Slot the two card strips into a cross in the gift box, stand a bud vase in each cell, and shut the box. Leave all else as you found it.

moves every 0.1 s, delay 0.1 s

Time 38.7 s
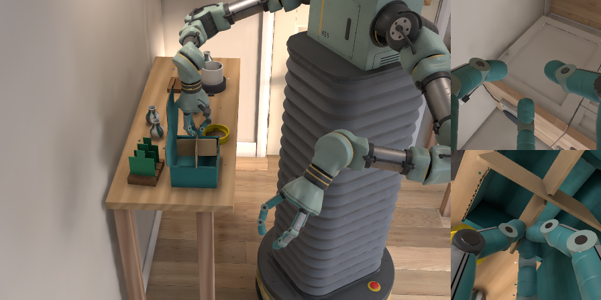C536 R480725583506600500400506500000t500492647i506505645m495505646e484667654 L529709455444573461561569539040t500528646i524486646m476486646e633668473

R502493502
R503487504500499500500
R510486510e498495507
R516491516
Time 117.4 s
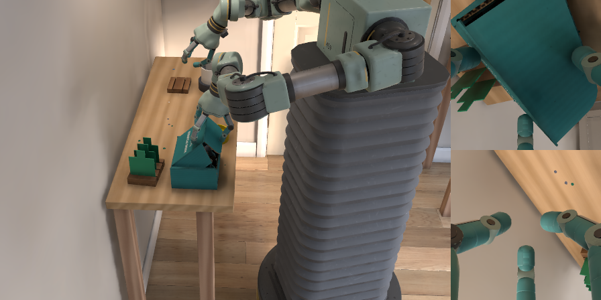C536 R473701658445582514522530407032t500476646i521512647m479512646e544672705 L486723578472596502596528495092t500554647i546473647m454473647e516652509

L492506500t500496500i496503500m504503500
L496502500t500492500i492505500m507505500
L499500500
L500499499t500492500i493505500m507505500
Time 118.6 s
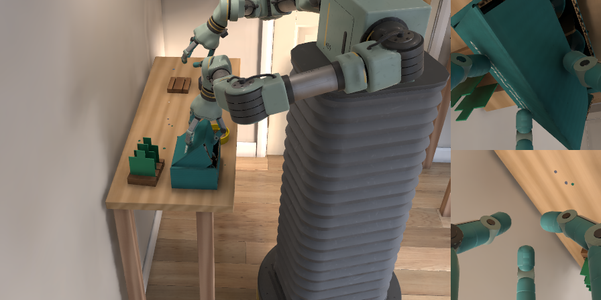C536 R472701658445582514522530407032t500476646i521512647m479512646e544672705 L482726578476597501597524495072t500546646i536477646m463477646e516654511

Lt500497500i499503500m501503500
L503500499t500498500i500502500m500502500
L504502499500500502500t500499500i501502500m499502500
L506503499500500505500
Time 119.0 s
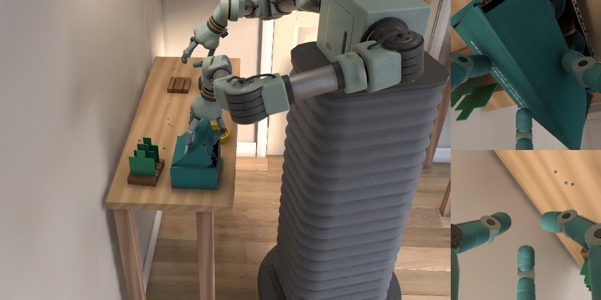C536 R473701658445582514522530407032t500476646i521512647m479512646e544672705 L482726578475597502597525495071t500545647i536477646m464477646e516654511

L507505499501500507500i501502500
L506505499501500508500
L506506499500500508500m499502500
L506506499500500508500i501502500
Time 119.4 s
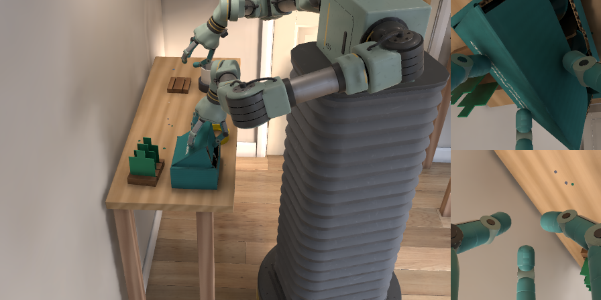C536 R473701658445582514522530407032t500476646i521512647m479512646e544672705 L484728578467594502594533495072t500546647i536477646m464476646e517656509

L506506499500500508500
L505505499501500507500m499502500
L505505499501500507500t500499499
L505504499i502502500m499502500
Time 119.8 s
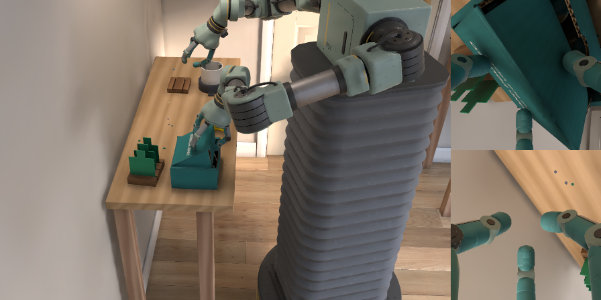C536 R473701658445582514522530407032t500476646i521512647m479512646e544672705 L485730578458591502590542495073t500546647i536476646m463476646e518659509

L504502499500500498500t500500499i503501500m497501500
L503499499499500491500t500502500i506499500m494499500
L502498500499500487500t500503500i507499500
L503498500499500487500t500503501i508499501m493499501
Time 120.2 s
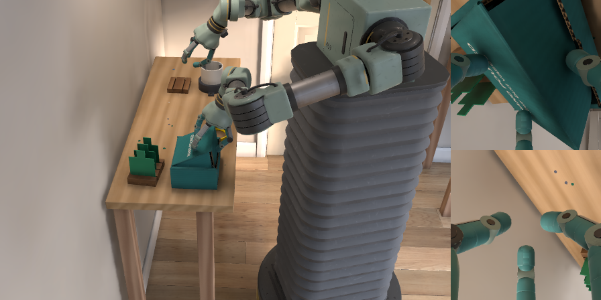C536 R473701658445582514522530407032t500476646i521512647m479512646e544672705 L486731578461592502592539495080t500550646i539474646m460474646e518660509

L503499499499500487500t500503501i507500501m493500501
L504500499500500489500t500502500i506501500
L504501499m496501500
L505504499m497502500
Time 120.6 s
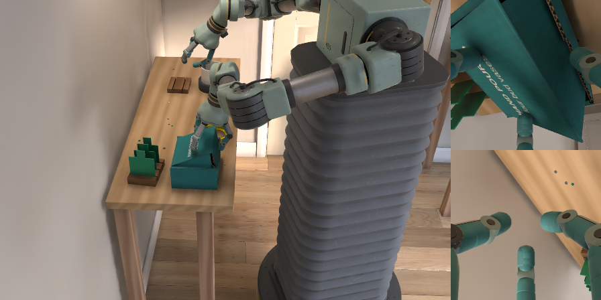C536 R472701658445582514522530407032t500476646i521512647m479512646e544672705 L487731578475597501597525495091t500552647i546473647m454472647e517657510

L505506499t500499500i501502500m498503500
L505506499
L505506499i500503500m499504500
L505506499i499502500m500504500
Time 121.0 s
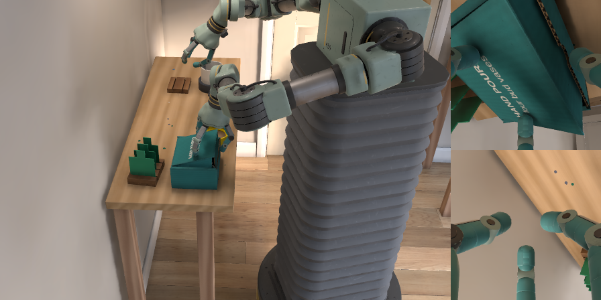C536 R473701658445582514522530407032t500476646i521512647m479512646e544672705 L488733578476597502597524495091t500552647i548473646m453472647e518659510

L504506499i498502500m501504500
L504506499
L504506499i497502500m502504500
L504506499m503504500
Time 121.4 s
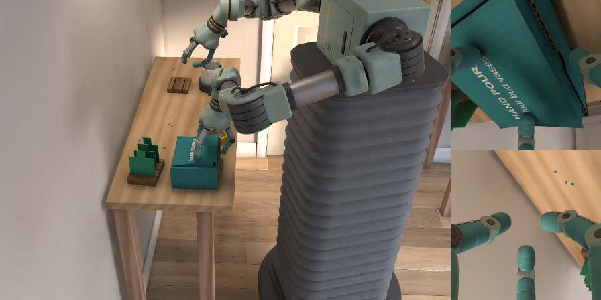C536 R473701658445582514522530407032t500476646i521512647m479512646e544672705 L489736578476597501597524495090t500552647i547474646m452473647e518660510

L503505499500500500500
L502506499m503503500
L502506499i499500500
L502506499i499499500m503502500
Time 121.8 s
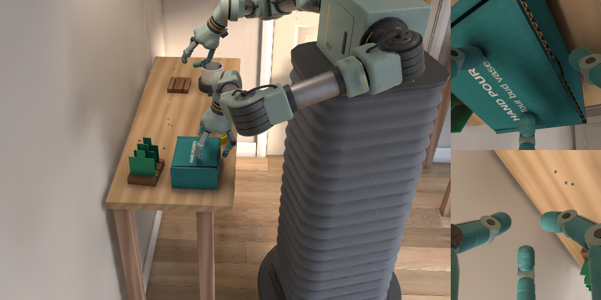C536 R473701658445582514522530407032t500476646i521512647m479512646e544672705 L490738578476597501597524495088t500552647i545475646m454475647e519662510

L502504500m503501500
hold
hold
Li500499501
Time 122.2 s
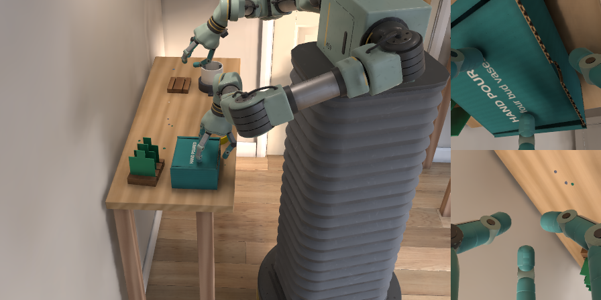C536 R473701658445582514522530407032t500476646i521512647m479512646e544672705 L490739578476597501597524495088t500552647i545474646m454475646e519663511

hold
Lm504501500
L501495499
L501487499
L503475499500500502500m501500500
L509466499500500505500m499499501
L521462498500500509500m498499500
